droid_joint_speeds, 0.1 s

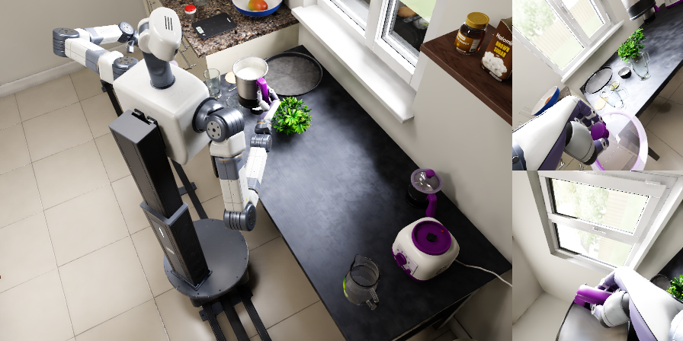R joints -24 21 -13 128 5 14 115, 417 -109 1186, 36 82 45, 91 -42 4, 0, tips 15 40 121, 21 54 125, 5 45 120, -11 47 117, -27 48 108. L joints 74 94 -100 89 144 -42 -82, 442 511 1026, 12 -11 -99, -72 67 -16, 12, tips 17 -26 123, 24 -58 128, 4 -49 124, -12 -47 122, -28 -49 109. Torso joints 850. Base. Camera -584 -893 2359, 45 39 -80, 59 -80 -5

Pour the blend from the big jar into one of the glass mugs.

[0.02, -0.01, -0.01, -0.01, 0.00, -0.02, 0.00, 1.00, 0.000, 0.000, 0.000, 0.000, 0.000, 0.000, 0.000, 0.000, 0.000, 0.000, 0.000, 0.000, 0.000, 0.000, 0.000, 0.00, -0.02, -0.01, -0.04, 0.02, -0.01, -0.02, 1.00, 0.000, 0.000, 0.000, 0.000, 0.000, 0.000, 0.000, 0.000, 0.000, 0.000, 0.000, 0.000, 0.000, 0.000, 0.000, 0.000, 0.036, 0.064, 0.12]
